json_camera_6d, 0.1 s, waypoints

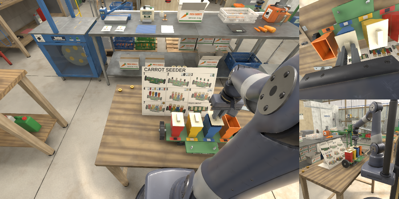R 303 74 604, 0 66 75, -100 -2 2, 13. Base. Camera 716, 0 -65 -76
{"arm": {"position": [0.303, 0.074, 0.604], "rotation": [-0.030, 0.755, -0.656, -1.000, -0.024, 0.018], "gripper": 0.013}, "base": [0.000, 0.000, 0.000]}

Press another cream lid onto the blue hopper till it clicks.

{"arm": {"position": [0.302, 0.076, 0.608], "rotation": [-0.029, 0.756, -0.654, -1.000, -0.023, 0.018], "gripper": 0.000}, "base": [0.000, 0.000, 0.000]}
